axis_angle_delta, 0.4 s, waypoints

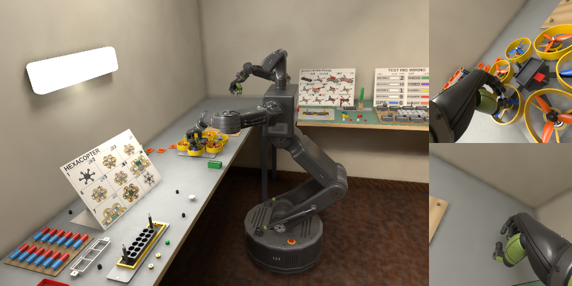R 399 -393 1010, 1 0 -100, 94 -34 1, 11, tips 17 29 106, 18 65 108, 6 44 74, -10 40 66, -21 39 59. L 466 240 886, 5 -1 -100, -94 34 -5, 16, tips 15 -31 125, 24 -62 125, 6 -62 125, -10 -40 66, -22 -39 59. Base. Camera -224 1730 1590, 33 -86 -39, -94 -33 -8

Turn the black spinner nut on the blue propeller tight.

right position: 0.0 0.0 0.0; rotation: 0.90 0.41 0.17 0.1; gripper: 1.0; thumb: 0.0 0.0 0.0; index: -0.1 0.0 0.0; middle: 0.0 0.0 -0.1; ring: 0.0 0.0 0.0; little: 0.0 0.0 0.0
left position: 1.0 1.2 0.0; rotation: -0.95 0.28 0.14 0.1; gripper: 1.6; thumb: 0.0 -0.1 -0.1; index: 0.0 0.0 0.0; middle: 0.0 0.0 0.0; ring: 0.0 0.0 0.0; little: 0.0 0.0 0.0
base: 0.0 0.0 0.0
